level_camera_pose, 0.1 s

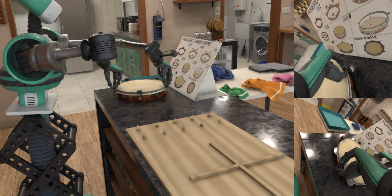R -196 377 1437, 3 100 3, 57 -4 82, 16, tips 16 31 124, 24 61 125, 7 63 125, -10 43 56, -22 42 51. L 78 375 1430, 2 100 3, -44 3 -90, 20, tips 15 -30 124, 24 -65 125, 6 -65 125, -10 -40 66, -22 -39 59. Base. Camera 444, -2 30 95, 100 6 0
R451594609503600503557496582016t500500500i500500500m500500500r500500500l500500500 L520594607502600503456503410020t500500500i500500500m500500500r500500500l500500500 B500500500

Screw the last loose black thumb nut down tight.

R451594609503600503557496582001t500514496i499494498m500493497r500499500 L520594607502600502444503417002t501489497i499507499m500506498r500500497l501499497
